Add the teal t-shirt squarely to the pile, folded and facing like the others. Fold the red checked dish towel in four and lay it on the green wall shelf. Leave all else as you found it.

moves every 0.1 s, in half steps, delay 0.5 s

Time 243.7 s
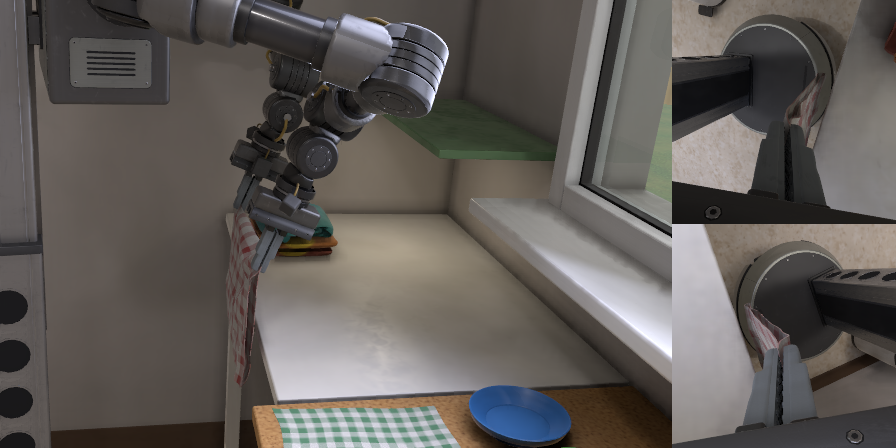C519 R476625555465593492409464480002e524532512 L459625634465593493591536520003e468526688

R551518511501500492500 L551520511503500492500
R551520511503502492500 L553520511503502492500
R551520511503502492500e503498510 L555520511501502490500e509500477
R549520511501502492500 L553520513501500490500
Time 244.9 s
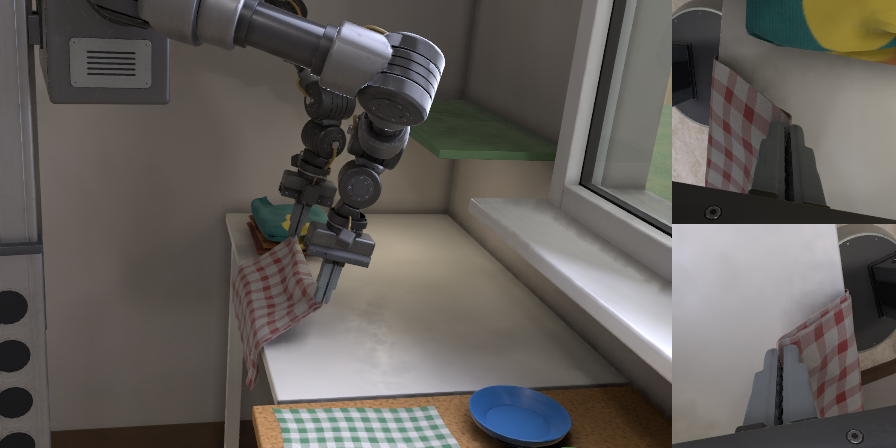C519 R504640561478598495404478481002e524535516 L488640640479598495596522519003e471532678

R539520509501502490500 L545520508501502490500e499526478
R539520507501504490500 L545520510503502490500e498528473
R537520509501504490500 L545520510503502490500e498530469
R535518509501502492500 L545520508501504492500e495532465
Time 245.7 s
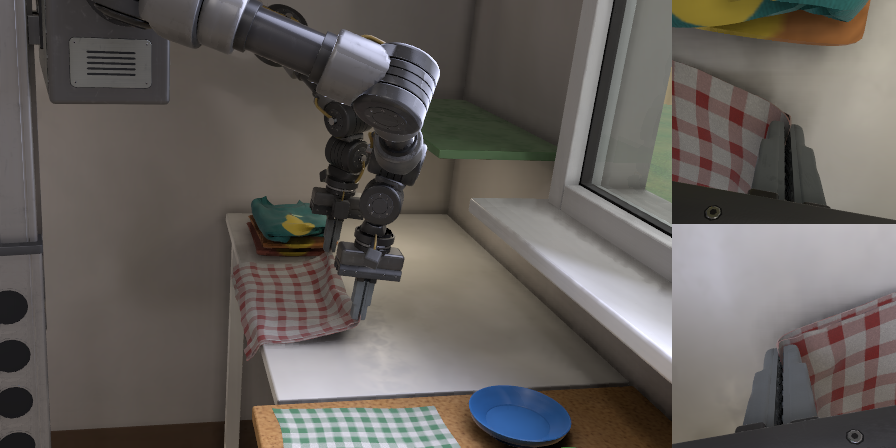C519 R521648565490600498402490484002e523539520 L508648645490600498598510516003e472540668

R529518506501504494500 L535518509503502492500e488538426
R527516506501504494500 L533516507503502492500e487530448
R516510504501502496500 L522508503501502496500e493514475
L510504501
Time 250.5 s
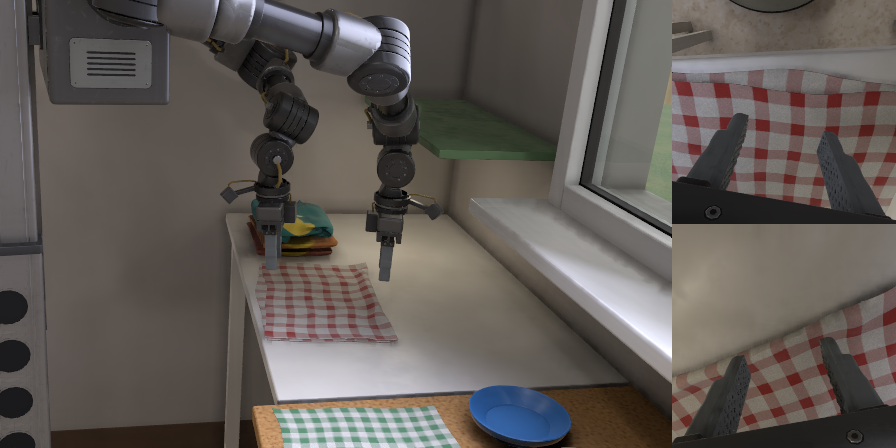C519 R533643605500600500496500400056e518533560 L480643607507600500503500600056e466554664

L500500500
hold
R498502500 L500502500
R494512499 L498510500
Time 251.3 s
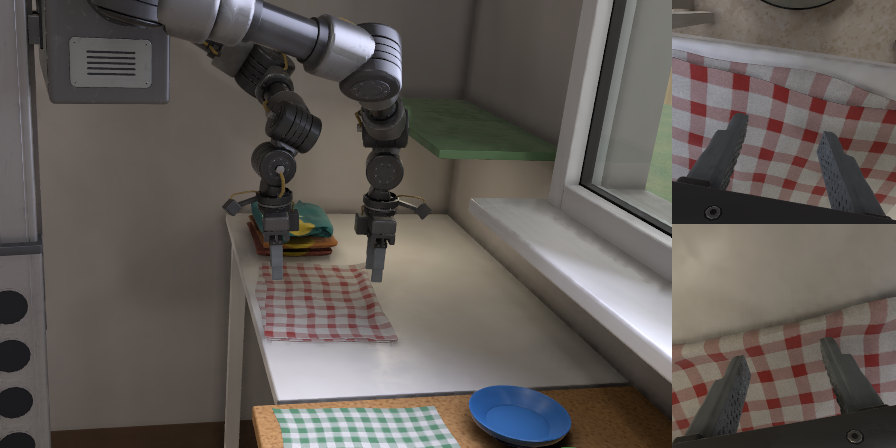C519 R529645609500600500513500401056e515536563 L481645603508600501487500599056e466557659

R494538499 L498538500
R498536500 L500534500
R500532500 L500528500
R500520500 L500518500e498504498
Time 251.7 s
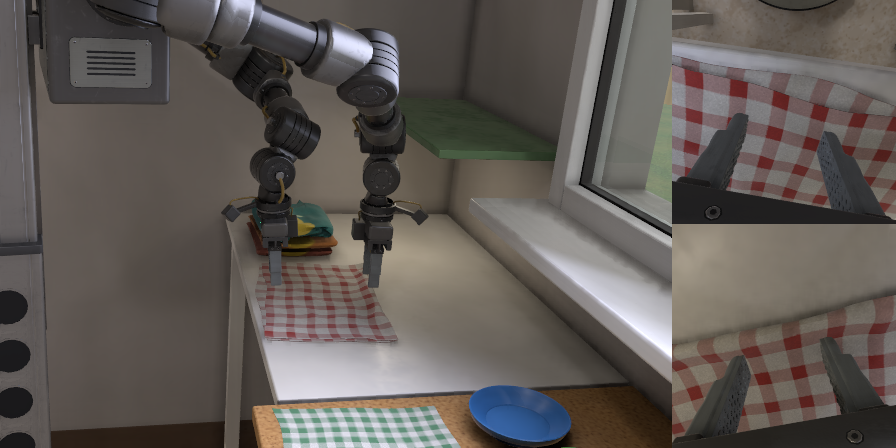C519 R527650609500600500512500401056e514541564 L481650603508600501487500599056e464560658

Le502498500
R500504498
hold
hold
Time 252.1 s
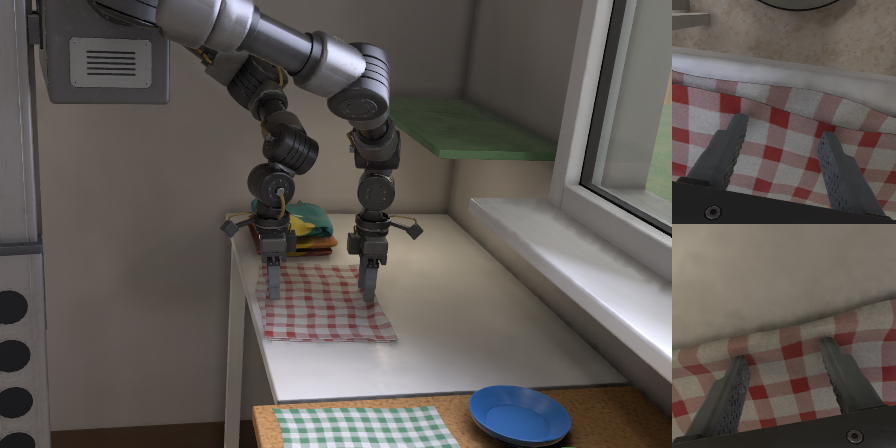C519 R526657609500600500512500401056e510546566 L481657603508600501487500599056e462564656

hold
hold
R500504498500498500493 L500504500500500500493
hold
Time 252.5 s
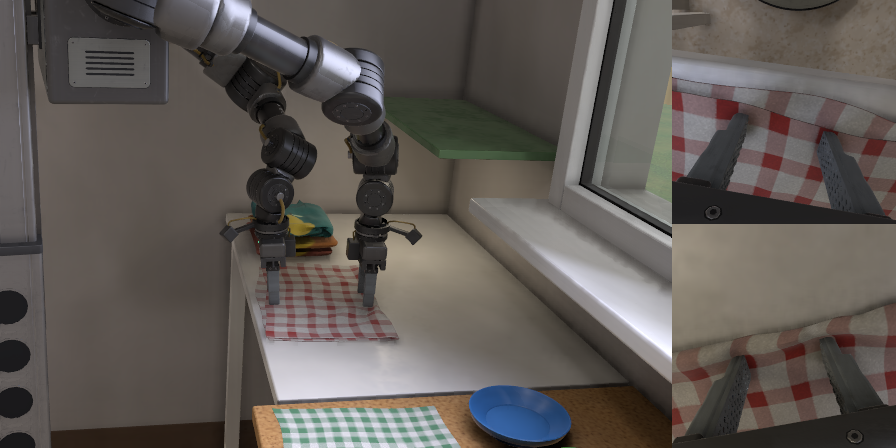C519 R526659609500600500512500401056e510547566 L481658603508600501487500599056e462563656

hold
hold
hold
hold
hold
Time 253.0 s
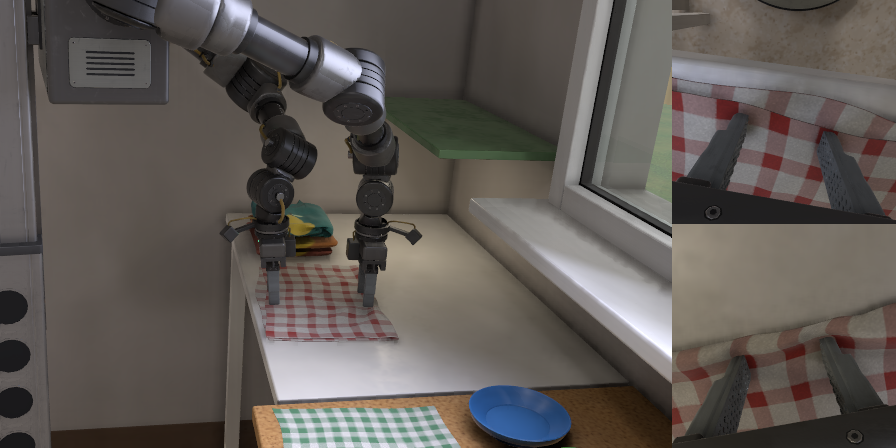C519 R526659609500600500513500401056e510547566 L480658603508600501487500599055e462563656

hold
R500504500500500500494 L500506502500500500494
hold
hold
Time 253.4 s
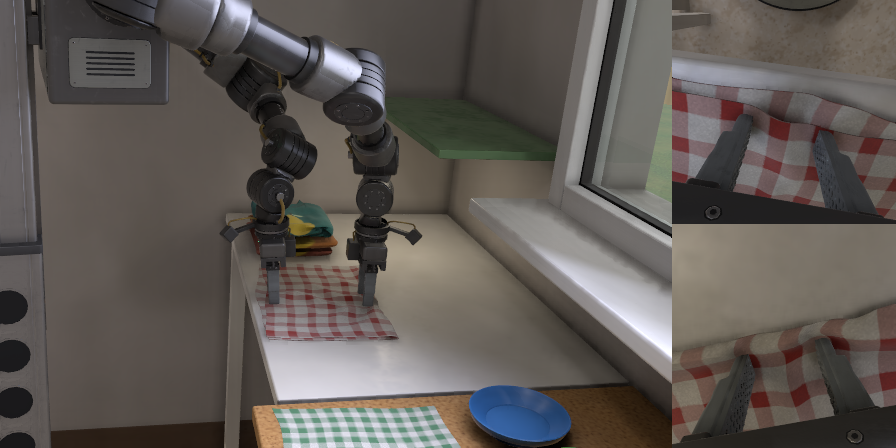C519 R526659609500600500513500401049e510547566 L481658603508600501487500599049e462563656

hold
R500504500500500500493 L500504502500500500493
hold
hold
hold
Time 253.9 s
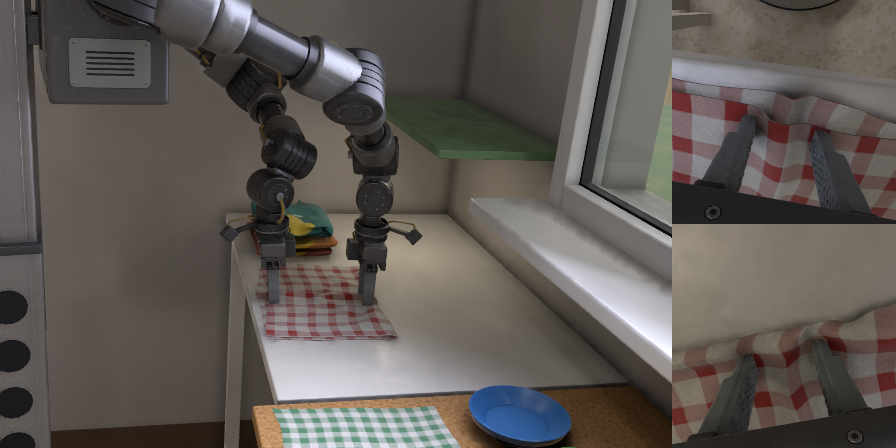C519 R526659609500600500513500401044e510547566 L481658603509600501487500599044e462563656

R500504498500500500494 L500504502500498500494
hold
L500504502500500500500
hold
R500504500500500500494 L500504502500500500494
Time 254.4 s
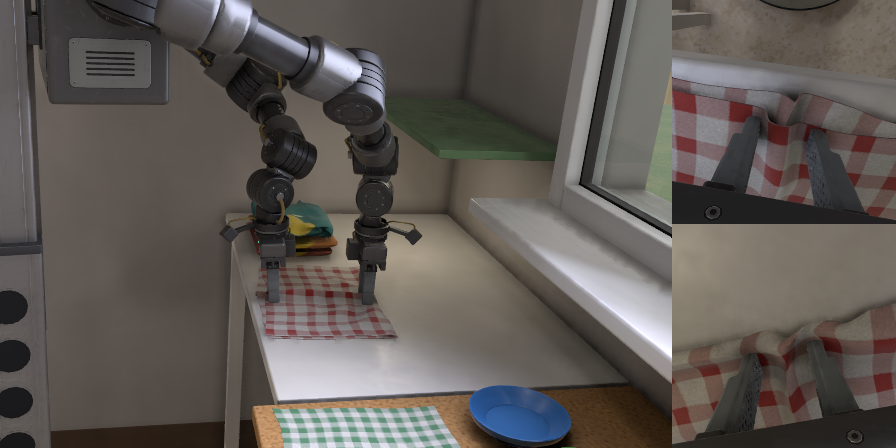C519 R526659609500600500513500401037e510547566 L481658603509600501487500599037e462563656

hold
hold
hold
R500504500500500502493 L500504502500500500494
hold
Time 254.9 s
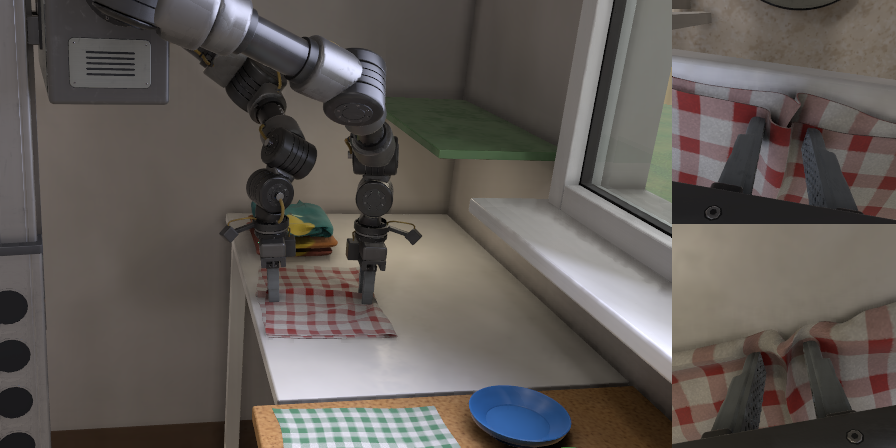C519 R526659609500600500513500401026e510547566 L481658603509600501487500599025e462563657

hold
hold
R500504500500500500494 L500504502500500500493
hold
hold
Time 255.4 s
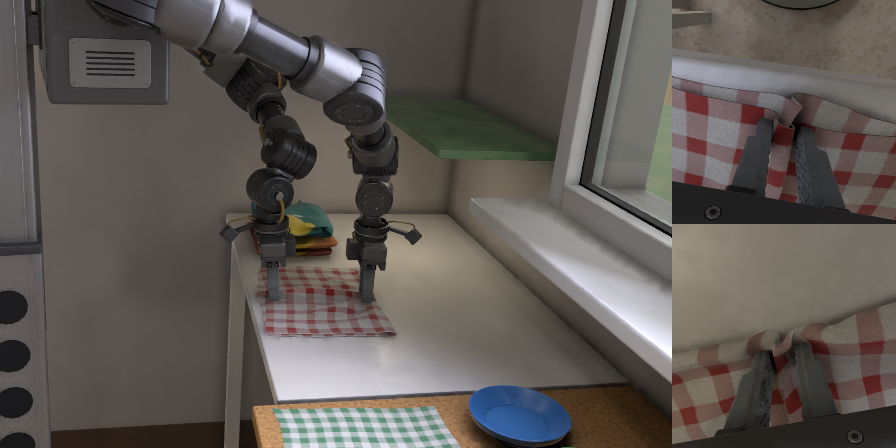C519 R526659609500600500513500401019e510547566 L481658603509600501487500599020e462563657

hold
R500504500500500500494 L500504500502500502495
hold
L500504500500500500500
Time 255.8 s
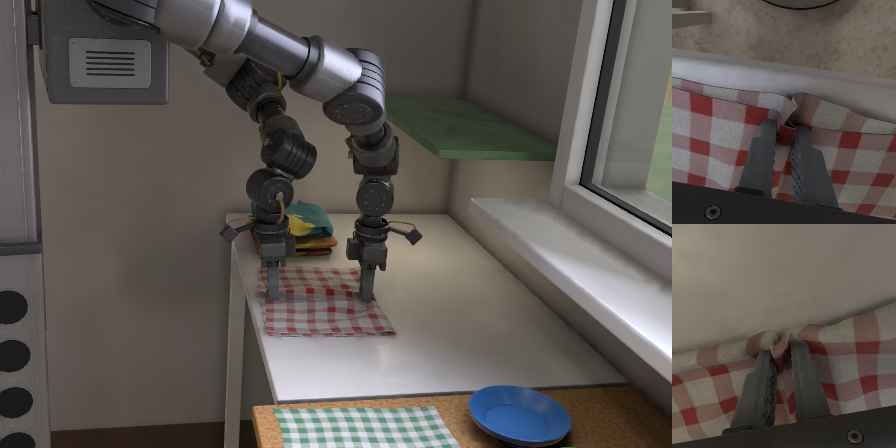C519 R526659609500600500513500401014e510547566 L481658603509600501487501599014e462563657

hold
L500504502500500500494
hold
L500504502500500500495
L500504502500500500495
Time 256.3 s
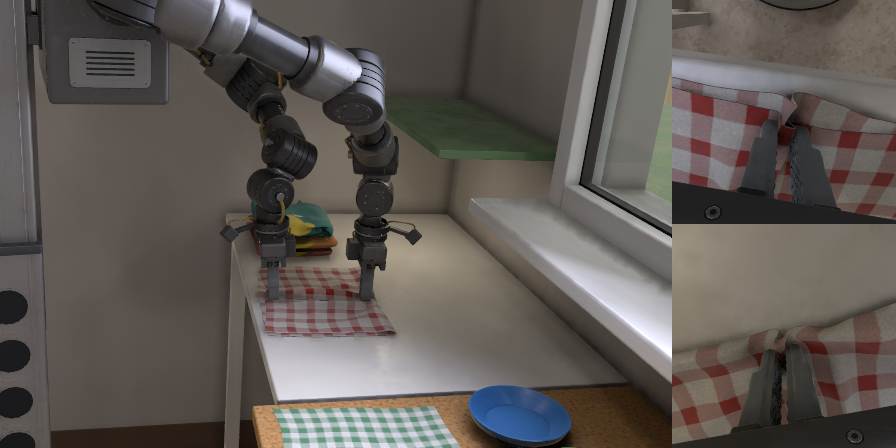C519 R526659609500600500513500401006e510547566 L481658603508600501487500599012e462563656

L500504502500500500495
hold
hold
hold
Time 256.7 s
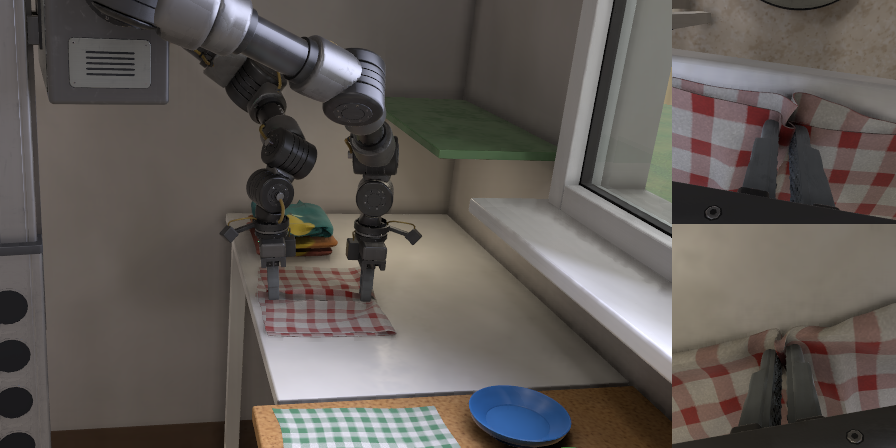C519 R526659609500600500513500401006e510547566 L481658603509600501487500599010e462563656

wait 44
R500482498500502500500 L497484504500502500500
R501462496500504500500 L497464506500506500500
R503446494500508500495 L497448508500508500500
R499444494500508500500 L497444508502508502500
R497442494500510500500 L497442510502508500500e518462515
R497442494500510500500 L497444510502510500500e518460515
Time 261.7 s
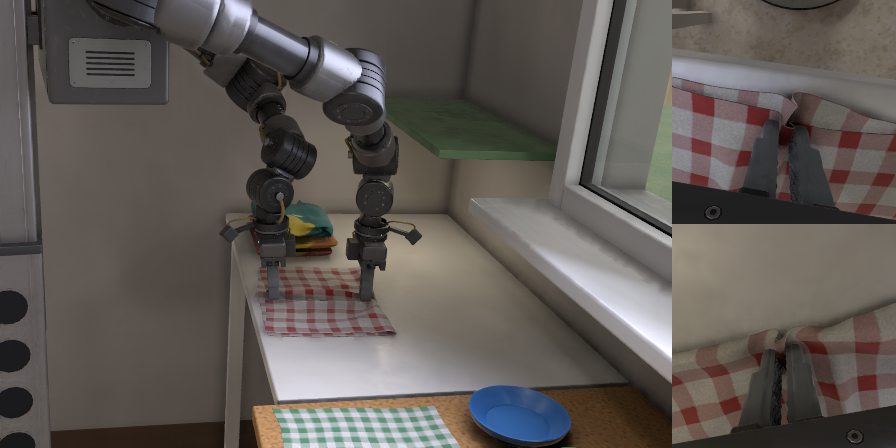C519 R526658609500600500513500401006e511546566 L481658603509600501487500599010e462563657

R499444492500512500500 L496446512500512500500e522452515
R499446494500512500500 L498446512500512502500e526440516
R499448492500514502500 L498446516500514502500e526432514
R499448492500516502500 L500446518500516502500e524428515
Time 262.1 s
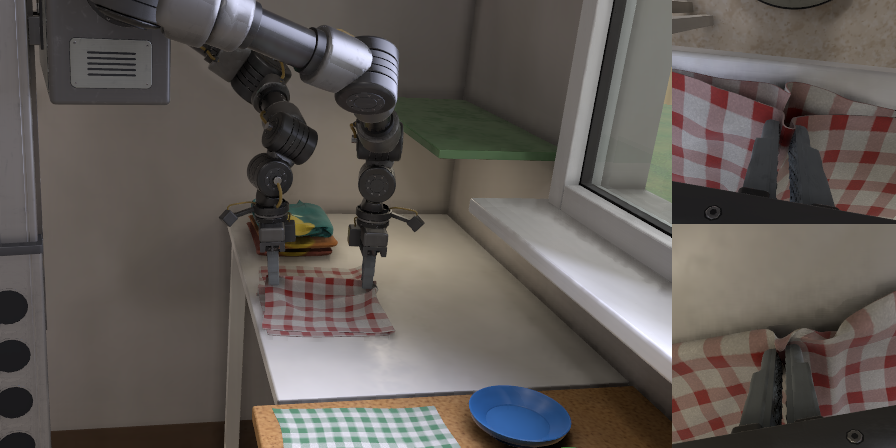C519 R526648608500600500508500400002e516538561 L480648604509600500492500600010e465557661

R499448492500520500500 L499448522500520502500
R495450491498520500500 L498450526502522502500
R495448493500522500500 L500450528500524502500e508444527
R493450493500524500500 L500450530500524500500e510430528
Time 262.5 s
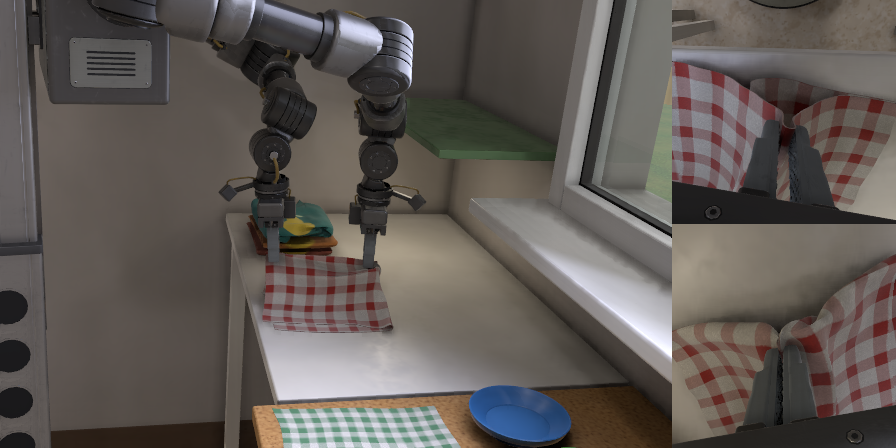C519 R525638606500600500501500400002e519532557 L480639606509600500499500600010e469550663

R493450493500526500500 L501450534500526502500e506430533
R491452491500528502500 L501452534502526502500e499446534
R491452493500530500500 L503452537502528502500
R489452494498530500500 L503452537502528502500
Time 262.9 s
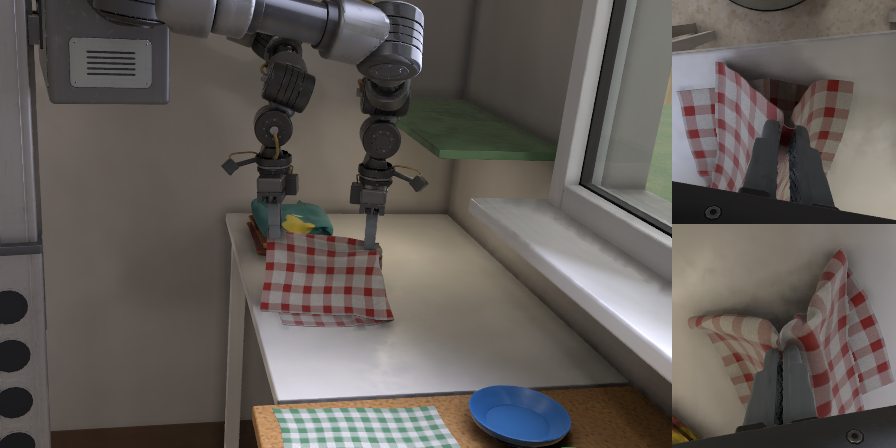C519 R525628605500600500488500401002e522526553 L480628610508600499512500599010e472538667

R488452496498530500500 L507450537500530502500
R486452498500528500500e503466492 L507452537500530502500
R484452498500528500500e501454496 L507452537502528502500
R486450498500528500500e500448500 L509450536502528502500
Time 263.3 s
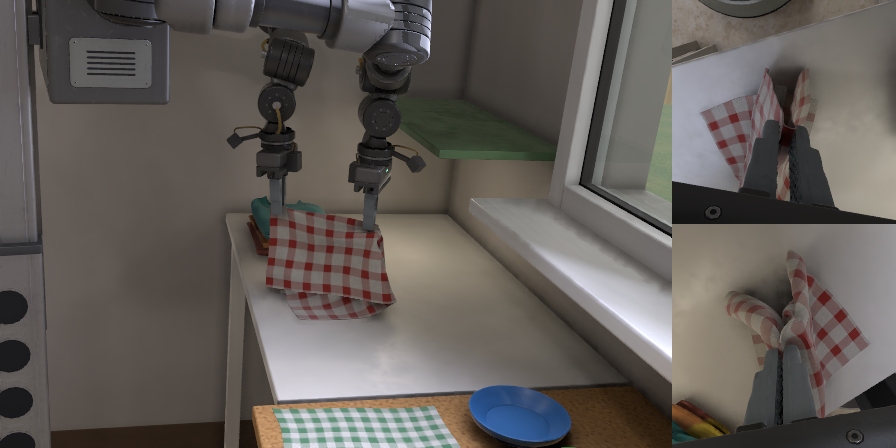C519 R523617603500600500468500405002e524519548 L480617618507600498532500595010e473523676

R486450498500526502500e498446502 L509450536502528502500
R486452500500528502500e498450500 L513452538502528502500
R486454502500528500500e496454501 L515456536504526503500
R487454504500528498500e494454501 L519454537504526501500e488440515
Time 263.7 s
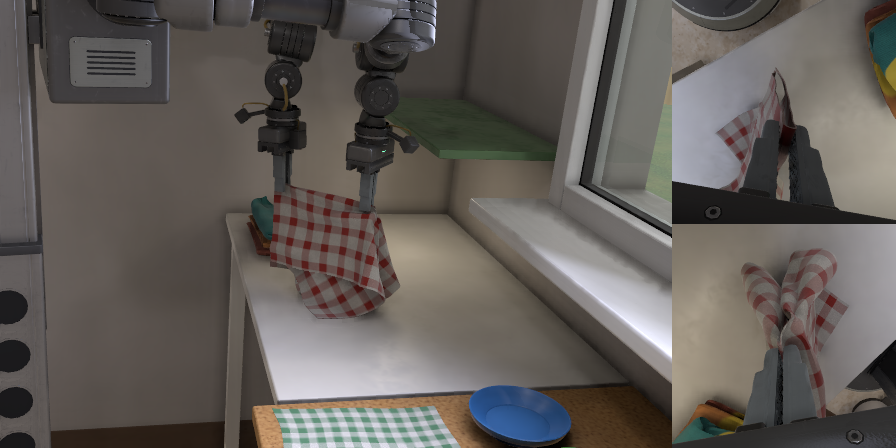C519 R521608602500600500452500412002e525515547 L481608624505600497548500588010e471516682

R487454506500528500500e494456503 L519454537504528501500e484428514
R489454509502528500500 L521454537504528501500e482434516
R487456508502526498500 L521456537504526501500
R490458511500526498500e491462507 L523458535504526501500
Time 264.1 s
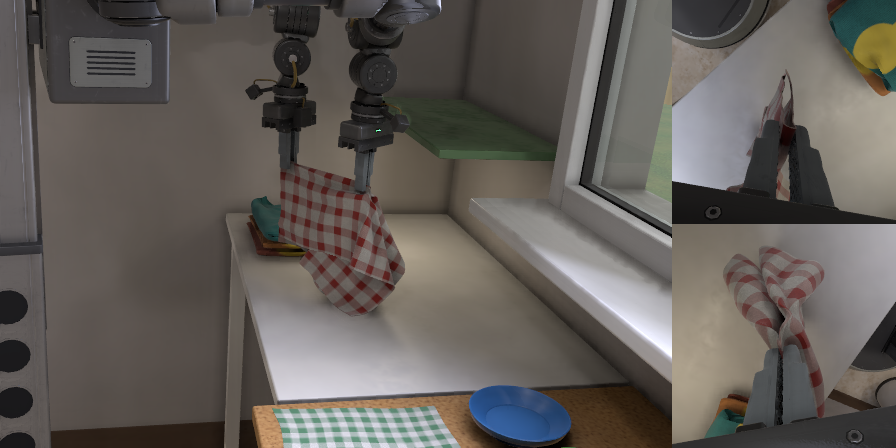C519 R518597602500600500434500425002e524502547 L483597632503600497566500575010e468505689

R490458513500526498500e486450514 L523456535504524499500
R492456517500524498500e486454514 L523456535504524499500
R492456517502522498500e488466511 L522456533502522498500
R492454517502520498500 L522456531502520498500
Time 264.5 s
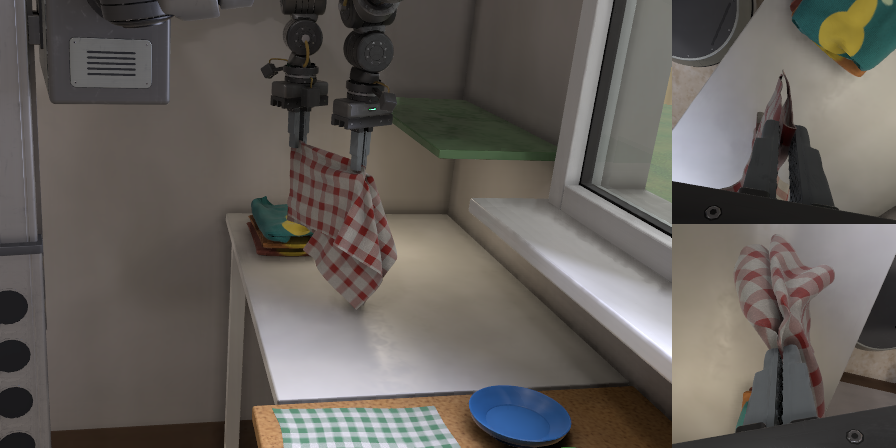C519 R516588603501600501421501439002e523495547 L488588640502600499579499561010e465493692

R494456515501518496500 L520456529503518496500
R494454517501516496500e482458514 L519454527503516496500
R495454520501516496500e476448515 L517452526503514496500
R495452520501514496500e476452513 L517454526503514496500
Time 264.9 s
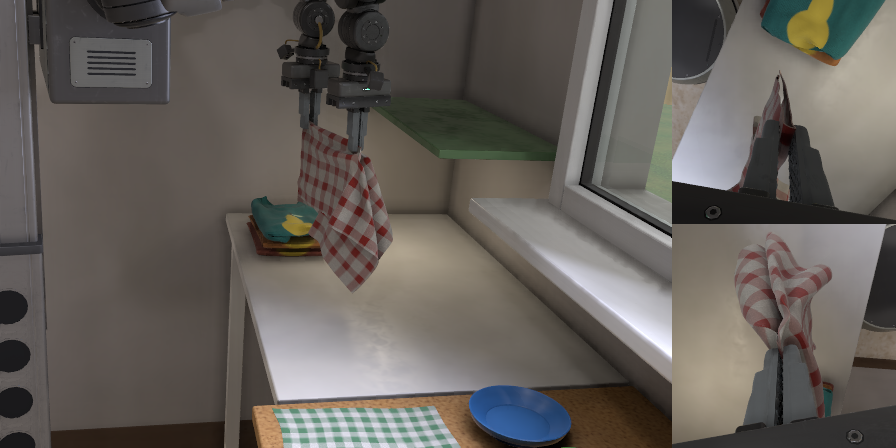C519 R514581606503600501412503452002e521488549 L492581646503600501587497548010e462487694

R498452518501512496500e480462511 L515454526501512496500
R500452518503510496500 L517452526501510494500
R502454518503510496500 L515454524501508494500
R502458518501508496500e476464513 L513458522503508496500
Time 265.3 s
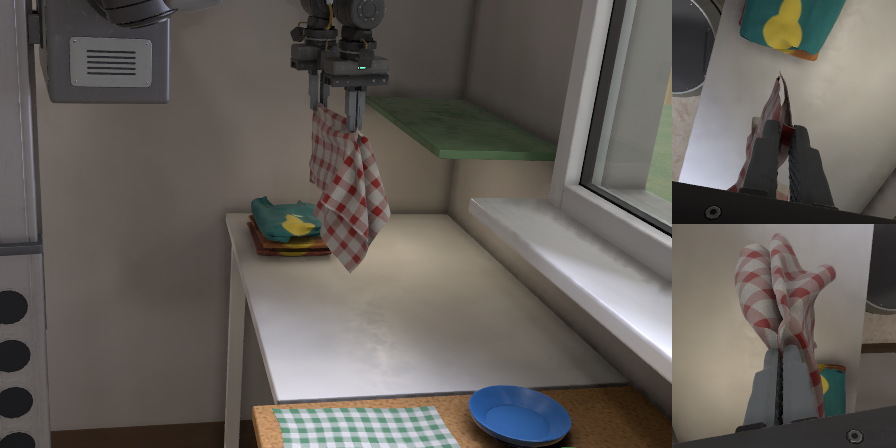C519 R513572609505600502407505463002e518481551 L496572652505600502593495536010e458480696

R500474512501506496500e480470511 L508474513502506498500
hold
R500498500
hold
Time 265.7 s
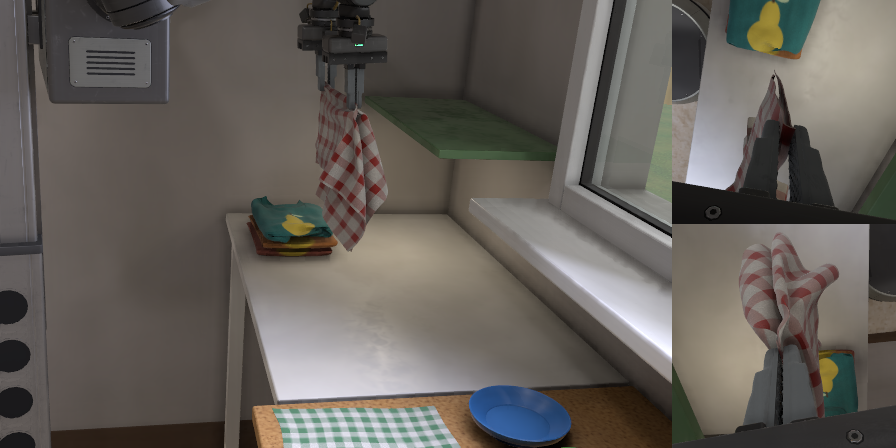C519 R512561613508600503404508472002e513471554 L500561658508600502596491528010e453473699

hold
hold
hold
hold
